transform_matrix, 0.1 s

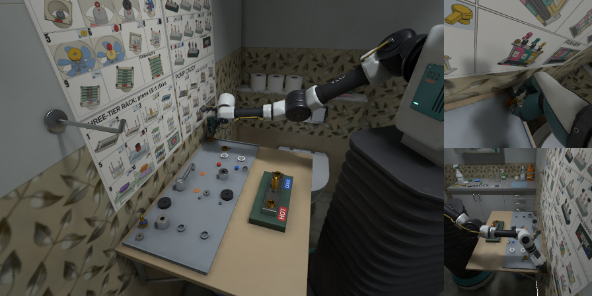R 529 -629 62, 14 4 -99, 26 -96 0, 12, tips 15 28 124, 15 65 125, 7 44 74, -10 40 66, -21 39 59. Base. Camera 622 399 638, -12 -83 -55, -99 16 -3
matrix: 0.955 0.262 0.136 0.529 0.260 -0.965 0.037 -0.629 0.141 0.000 -0.990 0.062; gripper: 0.012; thumb: 0.015 0.028 0.124; index: 0.015 0.065 0.125; middle: 0.007 0.044 0.074; ring: -0.010 0.040 0.066; little: -0.021 0.039 0.059
base: 0.000 0.000 0.000

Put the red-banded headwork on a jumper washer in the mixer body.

matrix: 0.955 0.262 0.137 0.529 0.260 -0.965 0.035 -0.630 0.142 0.002 -0.990 0.061; gripper: 0.011; index: 0.015 0.066 0.125; ring: -0.010 0.041 0.065; little: -0.022 0.039 0.059
